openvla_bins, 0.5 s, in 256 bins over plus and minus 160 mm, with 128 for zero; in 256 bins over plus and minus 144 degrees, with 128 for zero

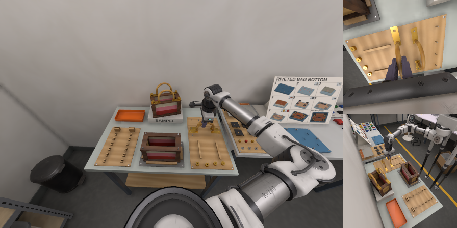R 188 61 702, 0 71 70, 3 -70 71, 11. Base. Camera 658, 0 -72 -70

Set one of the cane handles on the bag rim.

55 100 72 128 128 128 0 128 128 128
